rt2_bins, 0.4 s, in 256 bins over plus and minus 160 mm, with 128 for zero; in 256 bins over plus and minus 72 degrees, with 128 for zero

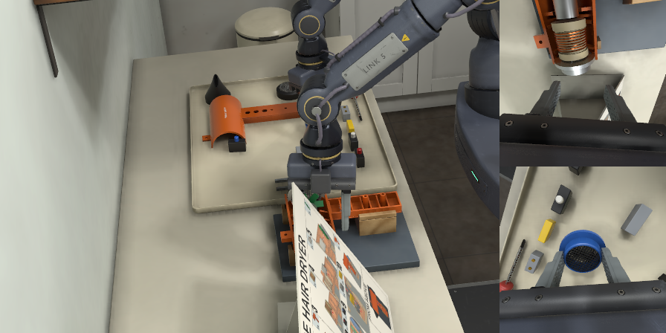R 440 -230 826, -6 8 -99, 84 55 0, 53. L 494 226 897, 4 17 -99, -98 20 0, 63. Base. Camera 617 1322 1810, -1 -81 -58, -99 7 -9

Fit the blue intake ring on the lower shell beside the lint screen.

0 137 172 142 150 142 117 142 115 133 136 128 128 99 47 128 128 128
